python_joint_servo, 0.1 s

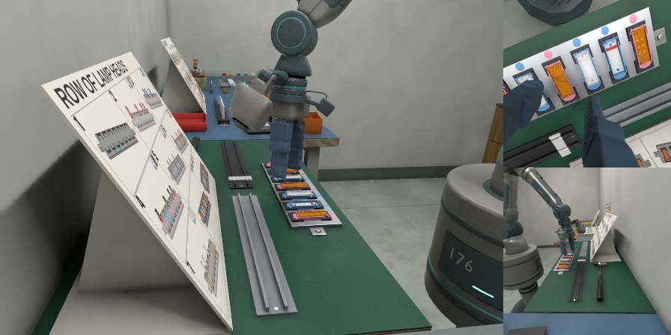R joints 31 23 116 12 38 14, 460 -225 54, 11 8 -99, 81 57 14, 54. Torso joints 76. Base. Camera 783 357 310, -39 -85 -35, -91 40 2
arm.servo_j([0.549, 0.402, 2.031, 0.212, 0.665, 0.241])
arm.gripper.move(0.054)
torso.move(0.076)
base.move(0.000, 0.000, 0.000)

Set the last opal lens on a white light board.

arm.servo_j([0.589, 0.461, 1.930, 0.218, 0.777, -0.261])
